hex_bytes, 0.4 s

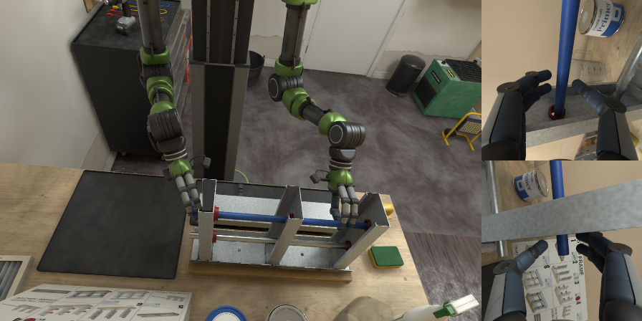R -52 649 370, 40 23 -89, -1 -97 -26, 43, tips 0 -30 145, 12 30 146, -12 30 146. L 336 648 358, -3 26 -96, 1 97 26, 31, tips 0 25 145, 12 -24 147, -12 -23 147. Base. Camera 1801, 8 76 64, 99 -10 0

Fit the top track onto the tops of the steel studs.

803802725800800800A3080080080080080080080080080080580A71A800800800BF8800800800800800800800800800800800800
